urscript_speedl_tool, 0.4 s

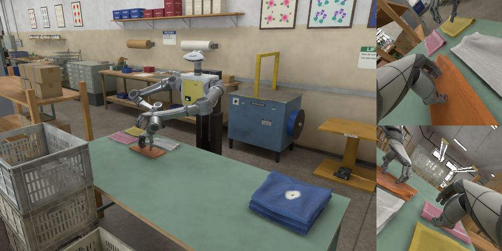R -372 707 1973, -34 85 -41, -55 -53 -65, 46, tips 14 20 134, 25 82 135, 6 81 135, -11 81 131. L -299 767 1724, -1 100 1, 77 2 -64, 55, tips 13 -15 134, 25 -86 135, 7 -86 135, -11 -87 131. Base. Camera 1600, 0 33 94, 100 1 0

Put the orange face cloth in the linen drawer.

speedl(in_tool([0.000, 0.000, 0.000, 0.00, 0.00, 0.00]), a=5) # right
rq_move(142) # right
set_thumb([0.000, 0.000, 0.000]) # right
set_index([0.000, 0.000, 0.000]) # right
set_middle([0.000, 0.000, 0.000]) # right
set_ring([0.000, 0.000, 0.000]) # right
speedl(in_tool([0.000, 0.000, 0.013, 0.00, 0.00, 0.00]), a=5) # left
rq_move(120) # left
set_thumb([0.000, 0.000, 0.000]) # left
set_index([0.000, 0.000, 0.000]) # left
set_middle([0.000, 0.000, 0.000]) # left
set_ring([0.000, 0.000, 0.000]) # left
set_base([0.000, 0.000, 0.000])
